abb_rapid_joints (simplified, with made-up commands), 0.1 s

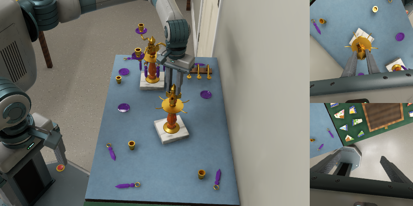R joints 110 47 -88 122 -70 96 -103, 478 -211 1179, 0 0 -100, 0 -100 0, 128. L joints 83 68 -85 117 87 -89 -41, 512 393 999, 0 0 -100, -100 -1 0, 27. Torso joints 767. Base. Camera 893 -414 1821, -35 61 -71, 87 50 0
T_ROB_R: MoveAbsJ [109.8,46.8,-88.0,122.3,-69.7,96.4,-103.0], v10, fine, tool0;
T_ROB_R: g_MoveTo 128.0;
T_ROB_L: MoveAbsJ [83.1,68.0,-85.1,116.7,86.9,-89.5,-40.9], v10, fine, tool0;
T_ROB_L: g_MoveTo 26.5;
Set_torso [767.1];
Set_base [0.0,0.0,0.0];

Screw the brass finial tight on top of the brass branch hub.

T_ROB_R: MoveAbsJ [109.8,46.7,-88.0,122.4,-69.7,96.4,-102.9], v10, fine, tool0;
T_ROB_L: MoveAbsJ [83.8,68.4,-86.0,117.0,86.8,-89.0,-77.4], v40, fine, tool0;
T_ROB_L: g_MoveTo 18.0;
